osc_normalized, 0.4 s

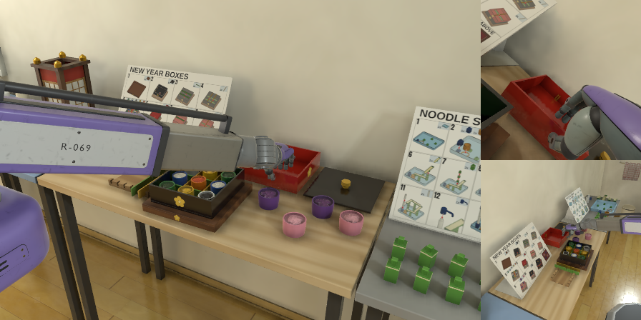R 789 -201 61, 38 4 -92, 91 12 39, 27, tips 15 27 122, 21 68 123, 4 69 123, -12 68 120, -28 70 107. Base. Camera -168 -598 619, 79 42 -45, 47 -88 0

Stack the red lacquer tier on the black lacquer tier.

[-0.002, 0.001, -0.141, 0.000, 0.000, 0.000, 0.44, 0.000, 0.000, 0.000, 0.000, 0.000, 0.000, 0.000, 0.000, 0.000, 0.000, 0.000, 0.000, 0.000, 0.000, 0.000, 0.000, 0.000, 0.000]
